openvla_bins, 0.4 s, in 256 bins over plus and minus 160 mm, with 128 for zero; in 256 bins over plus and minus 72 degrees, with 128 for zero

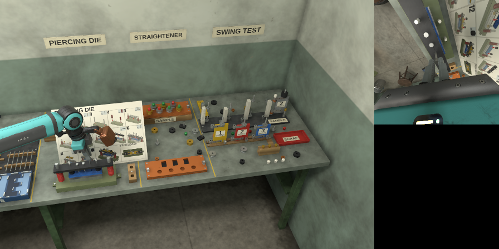R -438 138 1522, 14 73 66, -2 -67 74, 11. Base. Camera 1300, 3 -74 -67

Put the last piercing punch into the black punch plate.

128 134 134 128 128 128 0 128 128 128
